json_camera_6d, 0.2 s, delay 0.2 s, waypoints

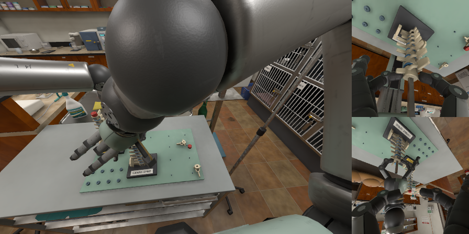R -156 58 335, -47 33 82, -63 52 -57, 33, tips 0 -26 129, 23 103 129, 0 25 131, -23 102 129. L -177 123 509, 24 88 40, 82 -41 40, 28, tips 0 24 129, 23 -85 141, 0 -21 130, -23 -85 142. Base. Camera 636, 0 -74 -67
{"right": {"position": [-0.156, 0.058, 0.335], "rotation": [0.619, 0.785, 0.035, -0.631, 0.523, -0.572], "gripper": 0.033, "thumb": [0.000, -0.026, 0.129], "index": [0.023, 0.103, 0.129], "middle": [0.000, 0.025, 0.131], "ring": [-0.023, 0.102, 0.129]}, "left": {"position": [-0.177, 0.123, 0.509], "rotation": [-0.519, -0.232, 0.822, 0.820, -0.406, 0.404], "gripper": 0.028, "thumb": [0.000, 0.024, 0.129], "index": [0.023, -0.085, 0.141], "middle": [0.000, -0.021, 0.130], "ring": [-0.023, -0.085, 0.142]}, "base": [0.000, 0.000, 0.000]}

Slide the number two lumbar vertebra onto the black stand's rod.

{"right": {"position": [-0.156, 0.058, 0.337], "rotation": [0.620, 0.783, 0.041, -0.629, 0.528, -0.571], "gripper": 0.033, "thumb": [0.000, -0.026, 0.129], "index": [0.023, 0.103, 0.129], "middle": [0.000, 0.024, 0.131], "ring": [-0.023, 0.102, 0.129]}, "left": {"position": [-0.177, 0.123, 0.509], "rotation": [-0.523, -0.233, 0.820, 0.818, -0.406, 0.406], "gripper": 0.045, "thumb": [0.000, 0.033, 0.129], "index": [0.023, -0.096, 0.134], "middle": [0.000, -0.029, 0.130], "ring": [-0.023, -0.096, 0.134]}, "base": [0.000, 0.001, 0.000]}
